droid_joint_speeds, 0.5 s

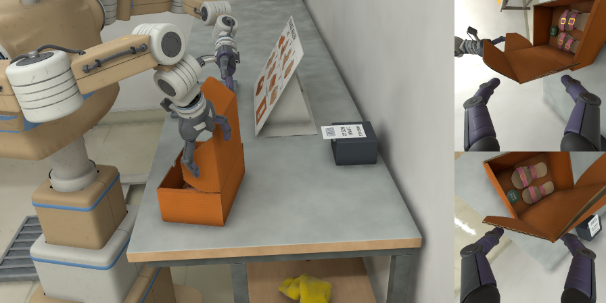R joints 100 27 -91 88 -70 16 91, 452 -113 204, 5 40 -91, 43 82 38, 92, tips 0 -55 146, 0 54 147. L joints 76 64 -83 111 -27 21 64, 423 150 235, 23 -88 -42, -3 43 -90, 107, tips 0 62 146, 0 -62 147. Torso joints 517. Base. Camera 761 -977 726, -26 83 -49, 96 25 -8

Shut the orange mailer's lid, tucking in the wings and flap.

[-0.05, 0.06, 0.07, 0.14, 0.01, -0.08, 0.22, 0.27, 0.000, 0.000, 0.000, 0.000, 0.000, 0.000, -0.01, 0.00, 0.02, 0.06, 0.00, -0.07, 0.13, 0.15, 0.000, 0.000, 0.000, 0.000, 0.000, 0.000, 0.000, 0.000, 0.000, 0.000]
